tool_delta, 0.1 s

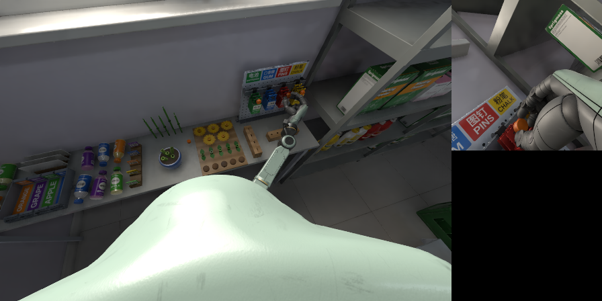R 335 546 636, -28 -4 96, 93 -26 26, 17, tips 18 37 148, 31 75 150, 7 72 149, -14 51 67. Base. Camera 1607, 0 87 50, 100 0 0

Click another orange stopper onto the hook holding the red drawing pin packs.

R500500498500500500503t500497500i500503500m500504500r500499500 B500500500
